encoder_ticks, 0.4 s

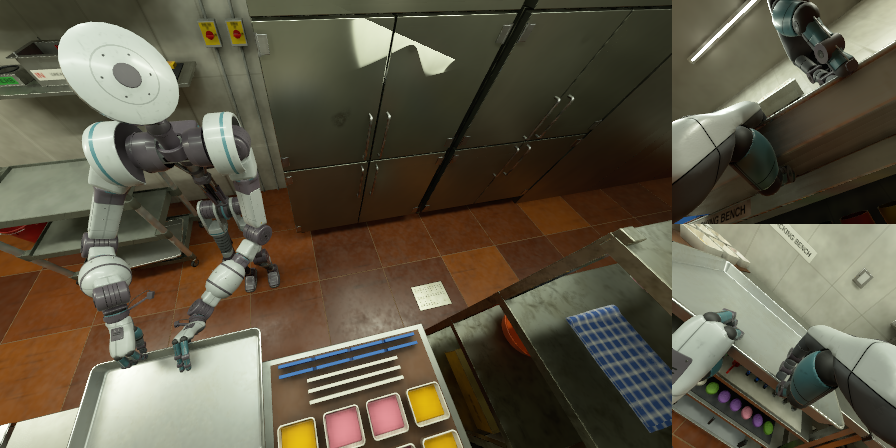R joints 23 39 -25 122 13 -73 32, 636 -231 960, 23 -9 -97, 97 10 22, 0, tips 21 48 152, 30 69 155, 5 68 154. L joints 21 0 -41 76 58 56 -55, 710 -93 926, 99 5 -13, -13 -10 -99, 0, tips 21 -31 153, 29 -46 148, 6 -50 149. Torso joints 559. Base. Camera 859 435 1941, -55 14 -82, 21 98 3
2315,2489,1768,3433,2193,1220,2411,0,21,48,152,30,69,155,5,68,154,2288,2043,1577,2916,2705,2688,1420,0,21,-31,153,29,-46,148,6,-50,149,559,0,0,2048

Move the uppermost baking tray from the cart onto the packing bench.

2311,2489,1768,3429,2192,1227,2410,0,26,86,133,28,38,139,6,59,151,2291,2044,1573,2903,2697,2700,1432,0,31,-73,137,28,-28,136,8,-48,148,559,0,0,2048
